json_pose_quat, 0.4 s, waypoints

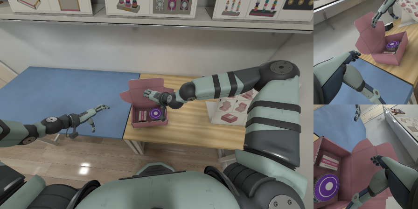R 483 -29 184, 33 -1 -94, 62 76 21, 81, tips 13 -31 89, 18 110 89, 3 111 91, -11 111 88. L 417 265 149, 2 -42 -91, -83 49 -25, 81, tips 13 31 89, 18 -110 89, 3 -110 91, -11 -111 87. Base. Head -6 55. Camera 126 -6 675, 57 -6 -82, -10 -99 0
{"right": {"position": [0.483, -0.029, 0.184], "rotation": [0.160, 0.345, 0.923, 0.055], "gripper": 0.081, "thumb": [0.013, -0.031, 0.089], "index": [0.018, 0.110, 0.089], "middle": [0.003, 0.111, 0.091], "ring": [-0.011, 0.111, 0.088]}, "left": {"position": [0.417, 0.265, 0.149], "rotation": [0.093, 0.464, -0.859, 0.195], "gripper": 0.081, "thumb": [0.013, 0.031, 0.089], "index": [0.018, -0.110, 0.089], "middle": [0.003, -0.110, 0.091], "ring": [-0.011, -0.111, 0.087]}, "base": [0.000, 0.000, 0.000], "head": [-0.103, 0.961]}

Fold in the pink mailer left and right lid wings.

{"right": {"position": [0.489, -0.024, 0.252], "rotation": [0.143, 0.475, 0.860, 0.123], "thumb": [0.013, -0.031, 0.088], "index": [0.018, 0.110, 0.090]}, "left": {"position": [0.472, 0.227, 0.156], "rotation": [0.200, 0.546, -0.733, 0.352], "thumb": [0.013, 0.032, 0.089], "index": [0.018, -0.109, 0.090], "middle": [0.003, -0.110, 0.090], "ring": [-0.011, -0.111, 0.088]}}
